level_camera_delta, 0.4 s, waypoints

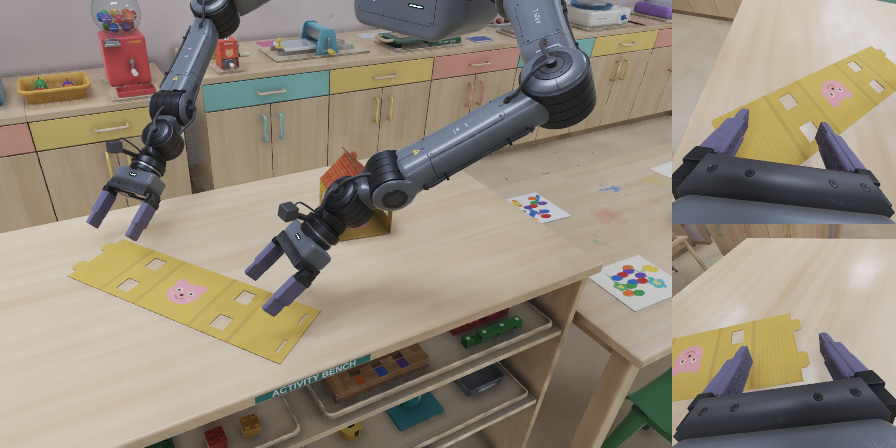R -422 584 874, -35 57 -74, -89 4 45, 94. L -106 582 693, -69 65 -32, -40 3 92, 94. Base. Camera 1419, 2 54 84, 100 -3 0

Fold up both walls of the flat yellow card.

R500498499 L522498497499466506500 B500500500
